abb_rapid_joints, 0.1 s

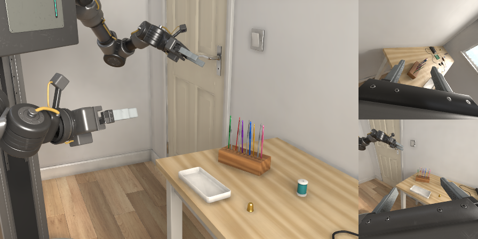R joints 59 57 -84 89 -9 44 -142, 556 -220 287, 19 97 -15, 93 -13 34, 110. L joints -14 43 20 135 -39 -38 -85, 487 402 313, 92 -11 -36, 6 -90 43, 68. Torso joints 856. Camera 1032 -849 543, -42 85 -32, 90 44 0
T_ROB_R: MoveAbsJ [58.6,57.0,-83.7,89.4,-8.7,44.0,-142.5], vmax, fine, tool0;
T_ROB_R: g_MoveTo 110.0;
T_ROB_L: MoveAbsJ [-14.4,43.2,20.3,134.8,-39.3,-38.3,-85.2], vmax, fine, tool0;
T_ROB_L: g_MoveTo 67.9;
Set_torso [856.4];

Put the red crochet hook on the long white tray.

T_ROB_R: MoveAbsJ [58.5,57.0,-83.7,89.3,-8.7,44.2,-142.5], vmax, fine, tool0;
T_ROB_L: MoveAbsJ [-0.7,41.7,4.8,131.8,-43.5,-56.5,-76.7], vmax, fine, tool0;
T_ROB_L: g_MoveTo 60.0;
